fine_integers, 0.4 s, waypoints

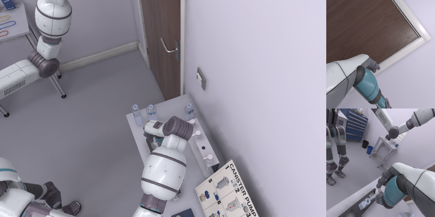R 619 -324 237, 0 0 -100, -12 99 0, 19, tips 22 38 153, 34 77 155, 9 78 154. L 822 49 769, 30 -96 0, -96 -30 -2, 119, tips 21 14 152, 30 -130 154, 6 -130 154. Camera 312 -804 1458, 31 41 -86, 75 -66 -5
61859,-32415,23687,-1885,31317,-73,1878,2164,3818,15267,3383,7694,15461,874,7779,15436,82166,4945,76896,14235,-10729,14389,11900,2140,1350,15194,2994,-12957,15361,581,-13007,15449

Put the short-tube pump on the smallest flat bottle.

61922,-32619,18304,-8915,30187,-46,400,2249,4736,15024,3275,7131,15310,858,7321,15256,82171,4897,76900,14236,-10732,14388,11900,2134,1348,15194,2996,-12955,15362,581,-13005,15449
